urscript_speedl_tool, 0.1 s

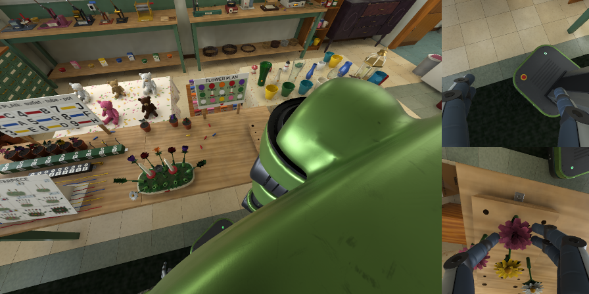R 404 863 465, -8 99 14, -87 0 -49, 51, tips 0 -34 145, 12 35 146, -12 33 146. L -259 1104 -150, 5 89 45, 98 3 -17, 126, tips 0 75 145, 12 -74 147, -12 -74 147. Base. Head -42 57. Camera 1811, 0 85 53, 100 0 0

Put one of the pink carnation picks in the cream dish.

speedl(in_tool([-0.020, 0.003, -0.106, 0.00, 0.00, 0.00]), a=5) # right
rq_move(182) # right
set_thumb([0.000, 0.000, 0.000]) # right
set_index([0.000, 0.000, 0.000]) # right
set_middle([0.000, 0.000, 0.000]) # right
speedl(in_tool([0.000, 0.000, 0.000, 0.00, 0.00, 0.00]), a=5) # left
rq_move(0) # left
set_thumb([0.000, 0.000, 0.000]) # left
set_index([0.000, 0.000, 0.000]) # left
set_middle([0.000, 0.000, 0.000]) # left
set_base([0.000, 0.000, 0.00])
set_head([0.00, 0.00])
